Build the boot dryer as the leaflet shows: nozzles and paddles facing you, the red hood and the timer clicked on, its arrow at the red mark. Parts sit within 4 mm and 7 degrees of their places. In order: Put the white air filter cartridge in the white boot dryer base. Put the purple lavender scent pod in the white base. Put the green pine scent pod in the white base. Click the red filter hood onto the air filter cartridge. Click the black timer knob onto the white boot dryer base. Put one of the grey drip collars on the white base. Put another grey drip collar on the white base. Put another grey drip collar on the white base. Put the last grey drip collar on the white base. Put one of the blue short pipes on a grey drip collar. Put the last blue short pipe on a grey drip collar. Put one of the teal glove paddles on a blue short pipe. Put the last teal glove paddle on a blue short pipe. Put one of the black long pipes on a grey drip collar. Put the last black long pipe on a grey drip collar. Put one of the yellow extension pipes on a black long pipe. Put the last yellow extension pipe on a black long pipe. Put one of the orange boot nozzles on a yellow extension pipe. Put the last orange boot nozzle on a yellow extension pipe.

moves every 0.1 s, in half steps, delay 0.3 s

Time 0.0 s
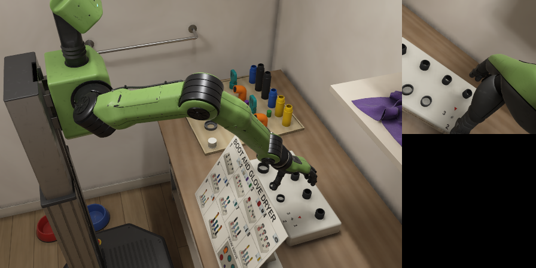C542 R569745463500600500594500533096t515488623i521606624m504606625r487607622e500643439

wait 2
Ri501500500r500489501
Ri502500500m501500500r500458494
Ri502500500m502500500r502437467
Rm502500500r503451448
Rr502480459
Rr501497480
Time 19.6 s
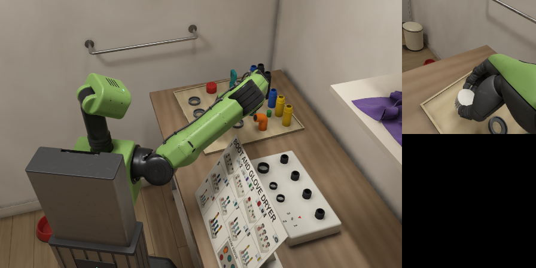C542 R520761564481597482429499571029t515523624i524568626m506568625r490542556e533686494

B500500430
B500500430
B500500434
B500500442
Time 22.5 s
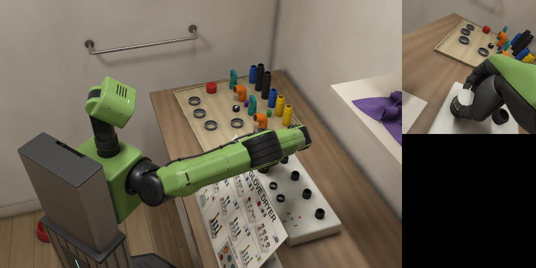C542 R556771513479598496471498596029t515523624i524568626m506568625r490542556e540689442

R500516500500504500500
R500514500500504500500
hold
hold
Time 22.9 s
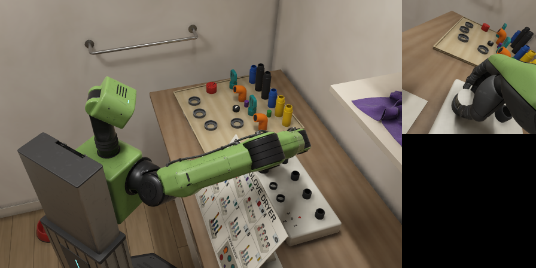C542 R556774513479598496474498596029t515523624i524568626m506568625r490542556e540691442

hold
R500504500t501507499i500497499m500497499
Rt500501500i500500501m500500501
Rt500499500i500502500m500502500
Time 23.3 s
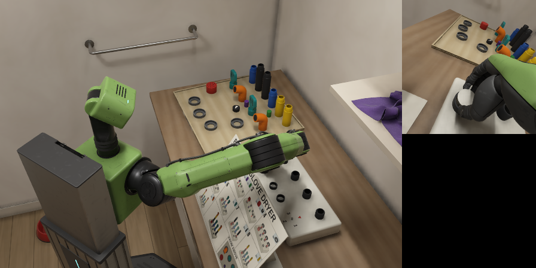C542 R556776513479598497475498597029t515523624i523568625m506567625r490542556e541692442

Rt500498500i500503500m500503501
Rt500497499i500504499m500505500
Rt500493500i500508500m500509501r500499502
Rt500495500m500509501r500499505
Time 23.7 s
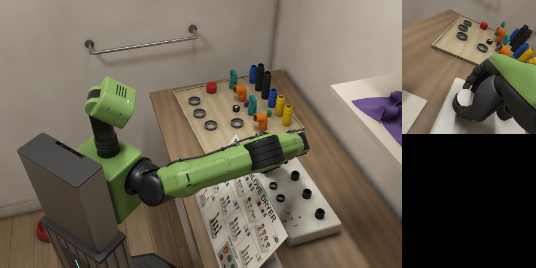C542 R556776513479598497475497597032t516521625i524569626m506568624r490542556e541692442

Rt500498500m500505500r500498506
Rr500499506
Rr500500505
R500486502502498500500
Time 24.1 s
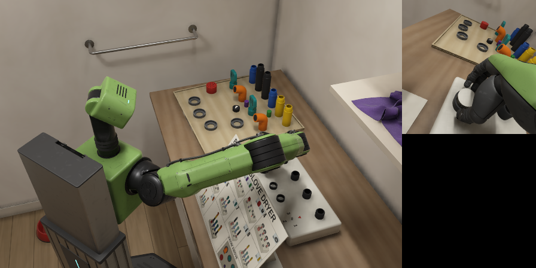C542 R556776513479598497475498597046t515516624i524576626m506577625r490541558e541692442

R500460504506496500500r500500502
R500446506512498499500t500505500i500495499m500496500
R499452510516502495500
R501468510512502495500i500496500m500496500
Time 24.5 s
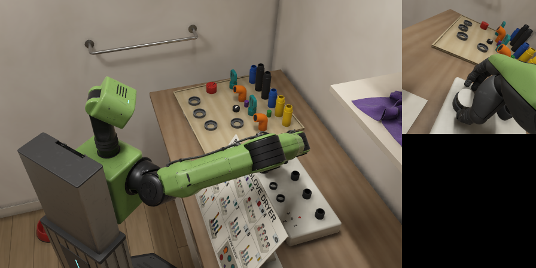C542 R556775513479598497475497597047t515516624i524578626m506578625r490540565e541691441

Rt500503500m500499500
R500498502502500500500t499500500m500499500
Rt500503500i500498500m500498500
Rt500499500i500501500m500499500
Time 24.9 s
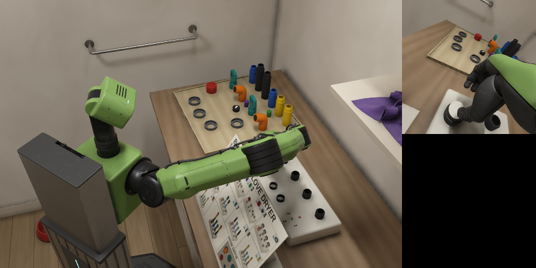C542 R556765515481598507475489596038t516520624i524573625m506574625r490540566e539689436

Rt500499500i500501500 B500500502
B500500508
B500500518
B500500528
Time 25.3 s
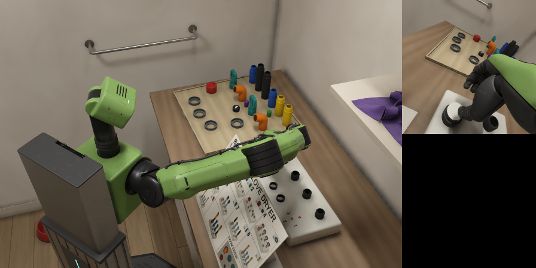C542 R556765516482598507475488596035t515522624i524572625m506572625r490540566e539689436

R498500502 B500500536
B500500544
B500500552
B500500558
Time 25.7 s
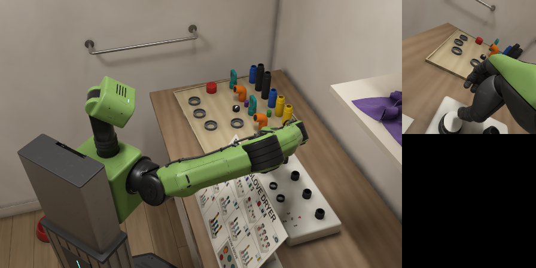C542 R553765522481598507470488595037t515520624i524573625m506572625r490540566e540690441

R498500502 B500500564
B500500569
B500500574
B500500577
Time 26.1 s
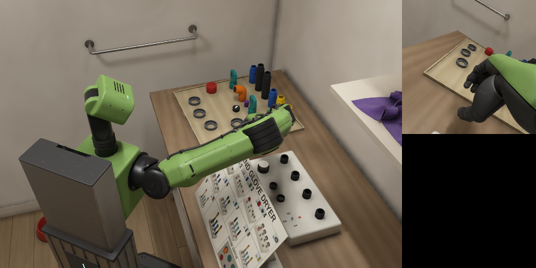C542 R542765541480598504456488589037t515520624i524573625m506572625r490540566e541689459

B500500579
B500500580
B500500581
B500500580
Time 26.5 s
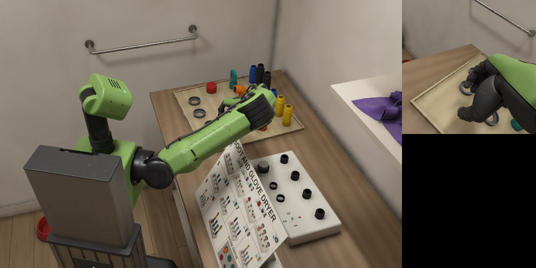C542 R520765566480598499437488577037t515520624i524573625m506572625r490540566e538689486

B500500577
B500500574
B500500570
B500500565
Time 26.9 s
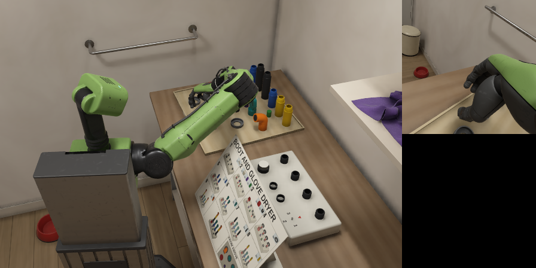C542 R491765587481598494420488559037t515520624i524573625m506572625r490540566e528689513

B500500558
B500500551
B500500544
B500500536
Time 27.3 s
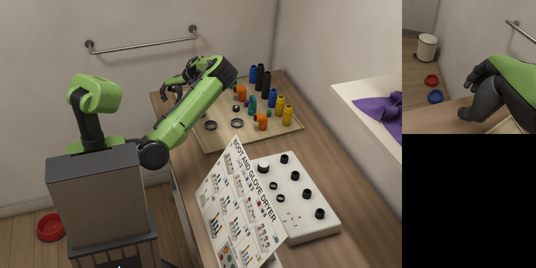C542 R462765599483598490410488541037t515520624i524573625m506572625r490540566e513689535

B500500527
B500500518
R503500501 B500500510
hold
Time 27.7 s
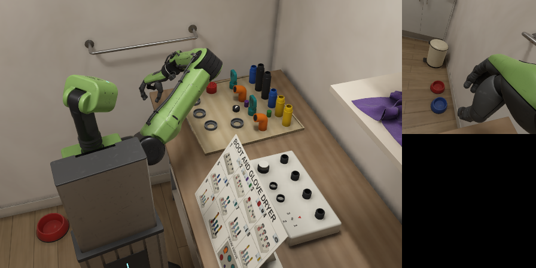C542 R442765603484598488405488528037t515520624i524573625m506572625r490540566e502689547

hold
R501500502 B500500500
R499498512508506503500
R499498525514512507500
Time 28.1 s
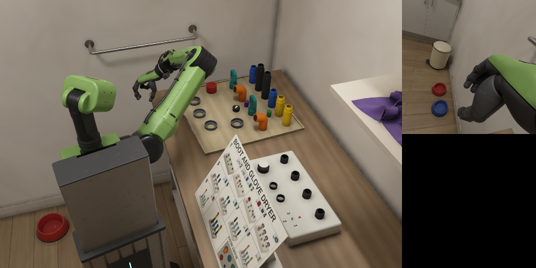C542 R437765604485598487404488524037t515520624i524573625m506572625r490540566e499689550

R502494537521516508500
R505490547527520509500
R508486549527522509500
R513484549527522509500
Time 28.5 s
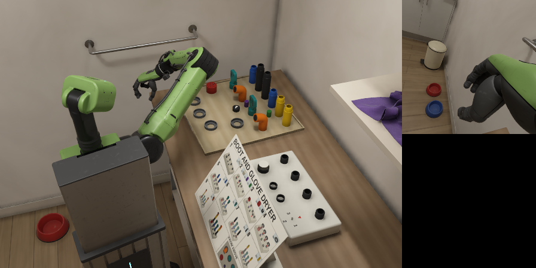C542 R437765607482598493405484528037t515520624i524573625m506572625r490540566e500691549

R516482552527524509500
R520478550527524509500
R523474549527524509500
R528474549526526508500
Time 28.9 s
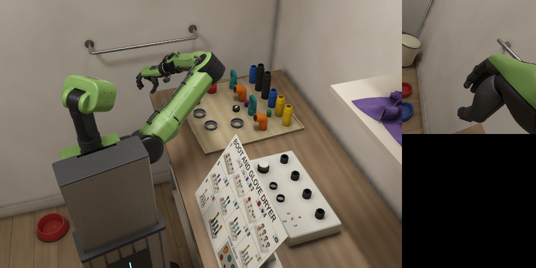C542 R438762618476596516412471538037t515520624i524573625m506572625r490540566e506694547

R531472547526526508500
R535470545526526508500
R539470544523528507500
R544470541521528508500
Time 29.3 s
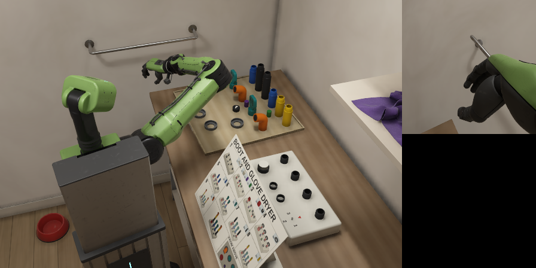C542 R444757630475589539423457547037t515520624i524573625m506572625r490540566e512700544

R548468539521528508500
R550468536520530506500
R554468534520532506500
R557470531519532507500
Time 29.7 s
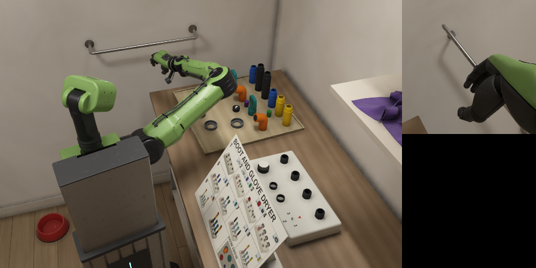C542 R453750641480579558436444553037t515520624i524573625m506572625r490540566e517706541

R561472526518532505500
R565472524516532506500
R568474521514532507500
R569476516514534507500
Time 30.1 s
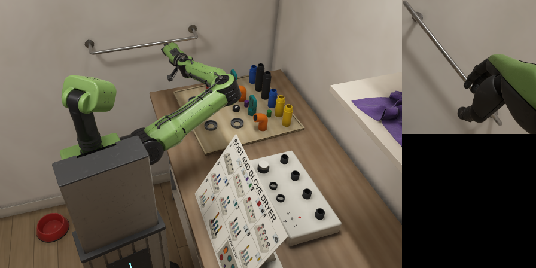C542 R465742649492568573452433557037t515520624i524573625m506572625r490540566e520712540

R572480512512534507500
R573484509512534506500
R573486505510534506500
R574490502508536507500
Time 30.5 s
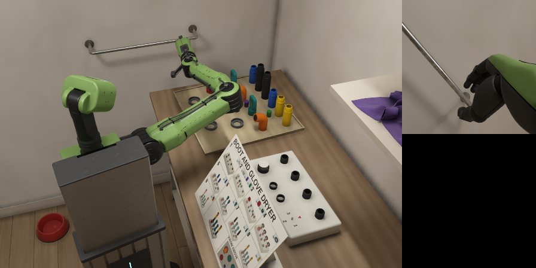C542 R481736654508559580470425559037t515520624i524573625m506572625r490540566e523719538

R576494497506536508500e502530499
R575496495504536509500e503534501
R575500491502536508500e503520501
R574506489500536509500e499544503
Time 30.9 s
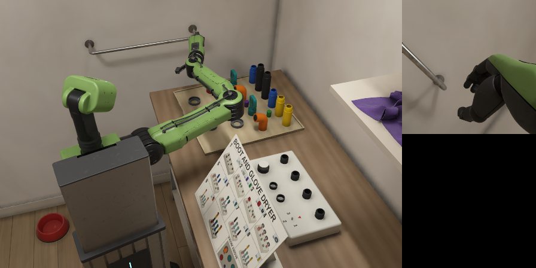C542 R498733655526555580490420559037t515520624i524573625m506572625r490540566e525726537

R571510486498534510500e496562506
R569516482496534511500e495546507
R567518479496534511500e494526505
R564522476495534513500e492526506
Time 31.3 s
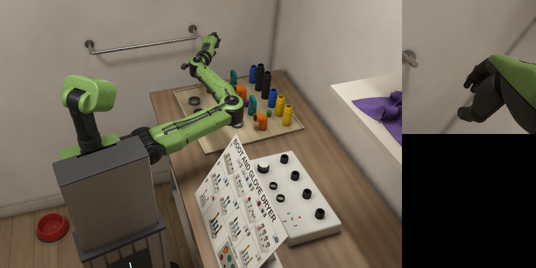C542 R515734653542556571511419557037t515520624i524573625m506572625r490540566e525734538

R559528474493534514500
R556534473489532514500
R551536471487532515500
R545538470487530515500
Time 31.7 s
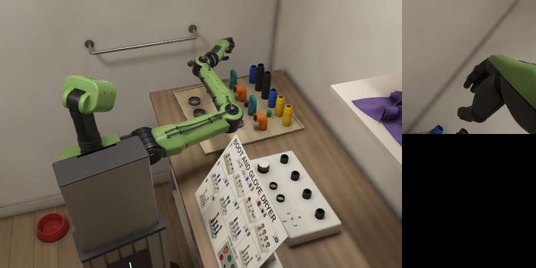C542 R531738649554562557533422554037t515520624i524573625m506572625r490540566e523743539

R539542470485528516500
R535546470486528518500
R528548471484526519500
R526548470483526519500
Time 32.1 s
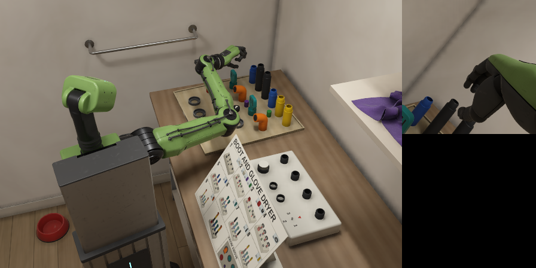C542 R542747642557573538554432550037t515520624i524573625m506572625r490540566e520749542

R519550471481524520500
R513552472481522520500
R507552472480522523500
R505552473480520523500
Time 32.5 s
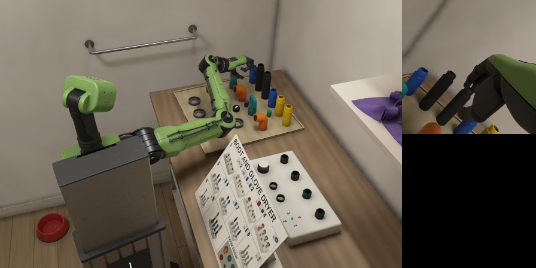C542 R549758635551584517572447544037t515520624i524573625m506572625r490540566e516754546

R502548477481516520500
R499544480484514519500
R498540486490510511500
R498536492495506504500
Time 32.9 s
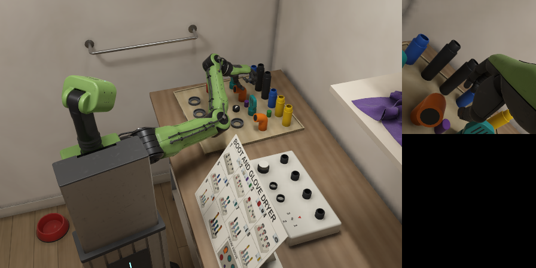C542 R550770629537593497587467538037t515520624i524573625m506572625r490540566e511757550

R501522497
R500506500
R499498498500500500500
hold
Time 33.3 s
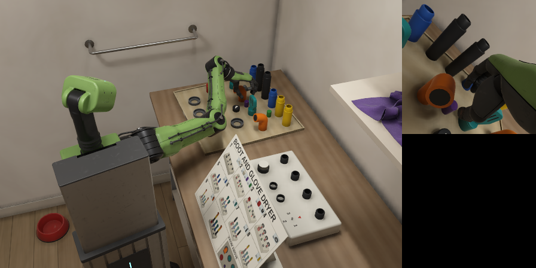C542 R550779625527595486592478533037t515520624i524573625m506572625r490540566e508759552

R500498500t500504500i500496500m500497500
Rt500503500i500498500m500499500
Rt500508499i500496500m500497500r500500498
Rt500501500i500499500m500500501r500500501
Rt500504500i500497500m500498500r500500499
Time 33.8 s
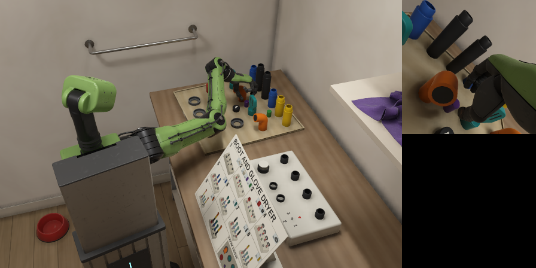C542 R550780625527595486592479533036t515521624i524572625m506572625r490540566e508759552

Rt500498500i500499500m500501500r500500501
R500502500t500499500m500499500
R498514501i500501500
R498526501500502500500t500503500i500496500m500496500
R501530502i500495500m500495500
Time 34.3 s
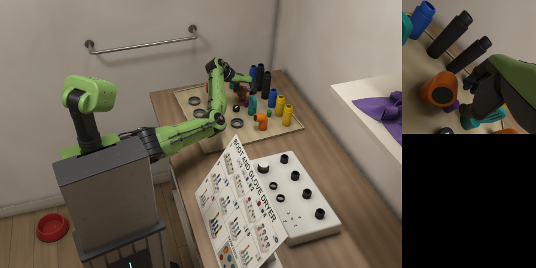C542 R550780625527595486592479533027t515527624i524568625m506570625r490540565e508759552

R501530502t500504500i500495500m500495500
R498526501t500503500i500495500m500495500
R497518499500502500500t500503500i500495500m500495500
Rt500503500i500494500m500495500
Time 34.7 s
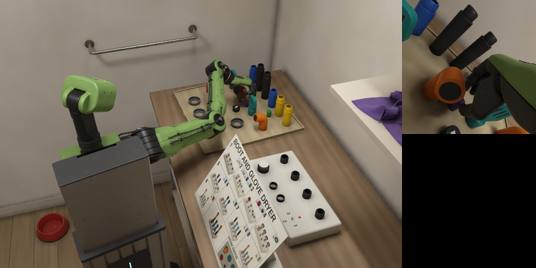C542 R550785625527595486592479532023t515527624i524565625m506566625r490540566e508761552

R500502500t499500500i500499500m500499500
Rt500505499i499498499m500498499r500500499
Rt501510497i499497498m500497497r500500497
Rt502512497i499495498m500495497
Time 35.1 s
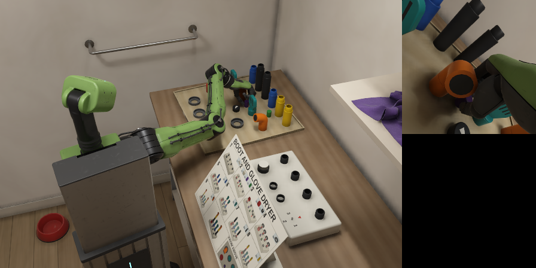C542 R549789625527595486593479531016t515529624i524560626m506562626r490540566e507763551

Rt502510497r500500497
R500494500t502510497i499494498m500494498r500500497
R500470500500498500500
R502444499500496500500r500500497
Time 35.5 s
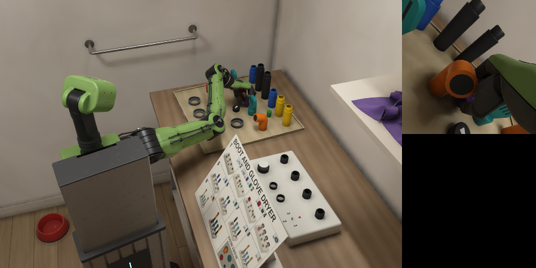C542 R550789625527595486593479531015t515531624i524560625m506561625r490540563e507763551

R504432503503492496500
R508434507505488491500m500496499r500501497
R514448515506482484500
R518466524508478479500
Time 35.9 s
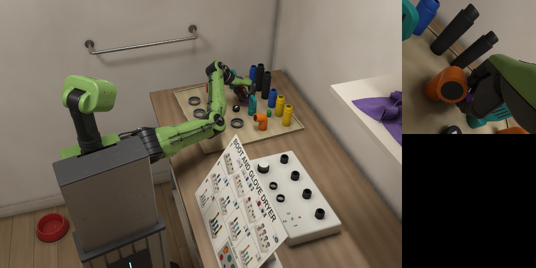C542 R550783625527595486592479532014t516531624i524560625m506561625r490540560e508760552

R517474532509476478500t500511497r500501499
R512478534511474477500
R508480536510472475500
R504482536509470478500m499495498r500501499
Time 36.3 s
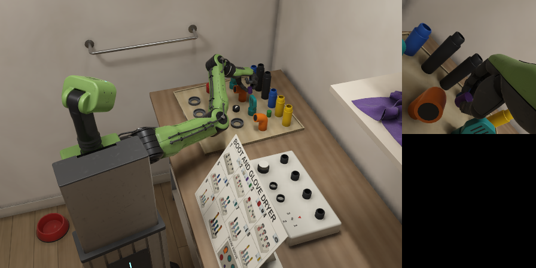C542 R553771629539592494584467543014t516531624i524560625m507561625r490541557e511757550

R496482537508470479500
R489484536508470480500
R484484536508470480500
R481484534507468481500
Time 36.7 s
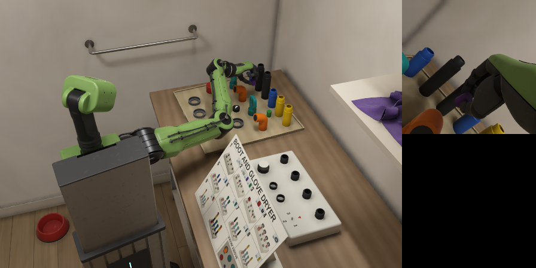C542 R556766637554584510567450556014t515531624i524560625m506561625r490542556e515756546

R474486534507468483500
R467486533506466484500
R464488531504466485500
R458490529505466487500
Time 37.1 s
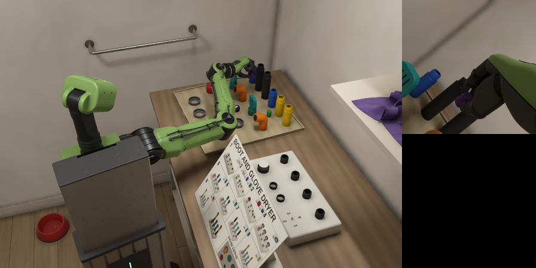C542 R553762646561574528544439566014t515531624i524560625m506561625r490543556e519754542

R455492526503464488500
R451494523501464488500
R446496521499464489500
R442498519499464489500
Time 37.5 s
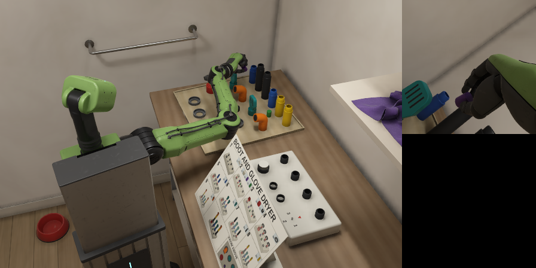C542 R545759653560566546519433572014t515531624i524560625m506561625r490543556e522750539

R440498513497464490500
R438500510497464490500
R436502506496464491500
R436504504496464491500
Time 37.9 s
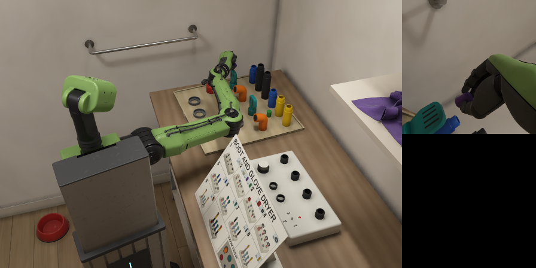C542 R533758659551560562492432573014t515531624i524560625m506561625r490543556e524746538

R434504501495464494500
R431504495495464494500
R431506491492464493500
R432506488492464493500
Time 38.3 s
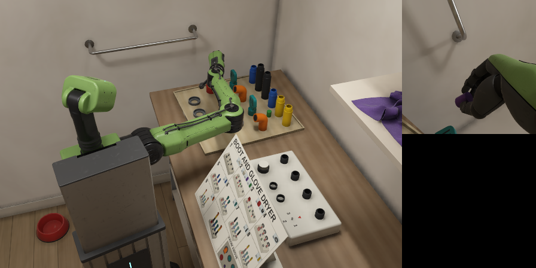C542 R519759661537559572468435569014t515531624i524560625m506561625r490543556e525740537

R432508484493464495500
R433508481491464495500
R435508476490464494500
R435508471490464494500
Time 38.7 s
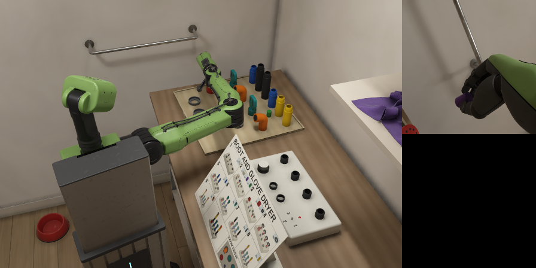C542 R503760659519561577446441560014t515531624i524560625m506561625r490543556e525734538

R436508468490464494500
R437508466488464494500
R440508462488464494500
R443506459488464494500
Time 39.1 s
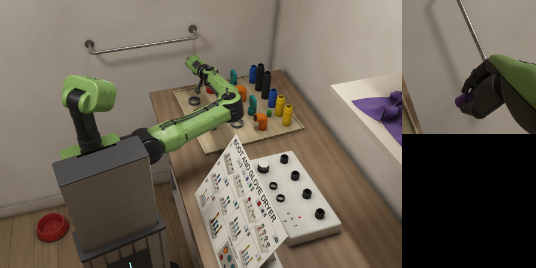C542 R488762654501566575429448547014t515531624i524560625m506561625r490543556e524728538

R445504455488466493500
R448506452488466493500
R450504451486466493500
R454504449486466493500
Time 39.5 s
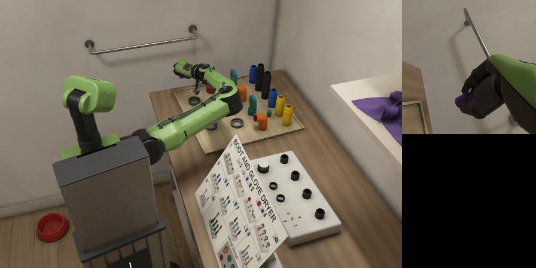C542 R474764645485572568416455530014t515531624i524560625m506561625r490543556e522722540

R455500448486464493500
R458498445486464493500
R463494442486466493500
R467492440486466493500
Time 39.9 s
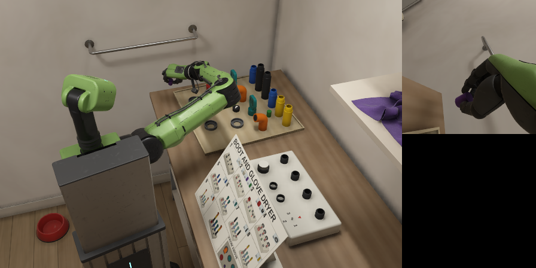C542 R462766634473579555408462511014t515531624i524560625m506561625r490543556e520715542

R469492440486466493500
R472492442485466492500
R478488444487468491500
R481486447488470493500
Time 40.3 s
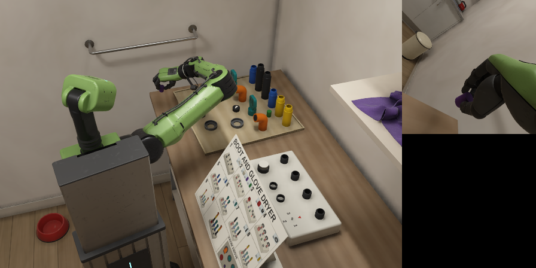C542 R453765621465586538406467490014t515531624i524560625m506561625r490543556e516708544

R487488453488474494500
R492490464491480495500
R495494480495490498500
hold
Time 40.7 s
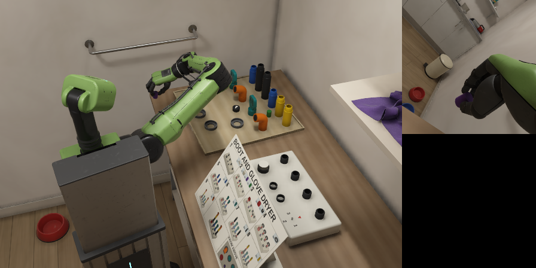C542 R448763608464591520409470471014t515531624i524560625m506561625r490543556e511701546

hold
hold
Rt502511497 B500500498
B500500492
